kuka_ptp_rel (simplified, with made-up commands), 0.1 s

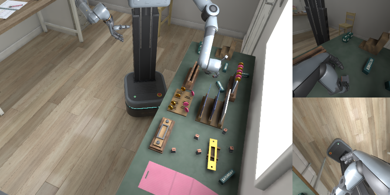R joints -33 59 12 134 -90 92 -64, 250 -180 219, -10 91 -39, -20 -41 -89, 96, tips 17 -13 122, 29 106 123, 6 107 125, -18 107 121. L joints 52 40 -70 55 78 -105 -115, 505 395 43, -10 60 -79, 88 42 21, 27, tips 17 -17 124, 26 -76 125, 6 -44 75, -13 -40 67. Torso joints 725. Base. Camera 1547 -211 1009, -66 10 -74, 12 99 2

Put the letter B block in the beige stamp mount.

L: PTP_REL {A1 -0.01, A2 -1.09, A3 -0.18, A4 -2.22, A5 -0.11, A6 0.59, A7 -0.65}
L: GRIP(27.0)
